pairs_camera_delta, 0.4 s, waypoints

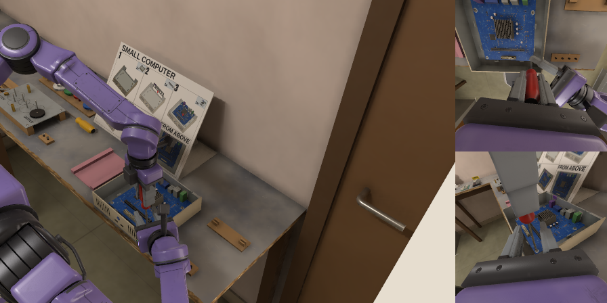R -212 167 1131, -42 -36 83, 91 -22 36, 36. L -206 114 1085, -8 75 65, 64 54 -54, 24. Base. Camera 974, 8 -75 -66

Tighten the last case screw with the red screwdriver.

R: position x=+0 y=+0 z=+0 | L: position x=+2 y=+4 z=+1 rotation rx=+0.2 ry=-0.1 rz=+0.2 grip=-12 | base forward=+0 left=+0 turn_left=+0.0
